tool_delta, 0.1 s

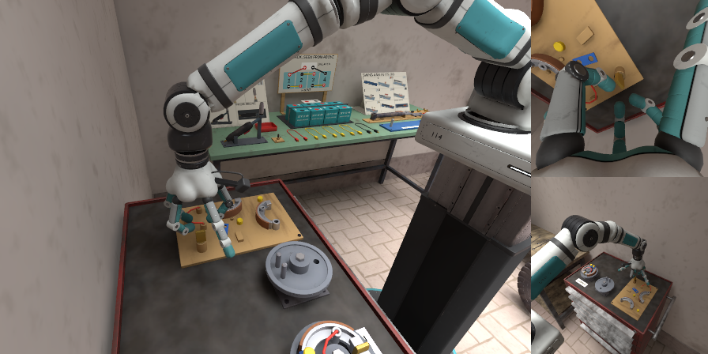R -121 400 451, 1 100 0, -93 1 -36, 30, tips 0 -23 132, 113 -37 129, 14 19 133, -13 19 133, -113 -37 129. Base. Camera 476, 3 52 85, 100 -5 0

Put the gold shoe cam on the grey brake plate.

R500499512500500501499t500500500i500501500m500500500r500500500l500500500 B500500500
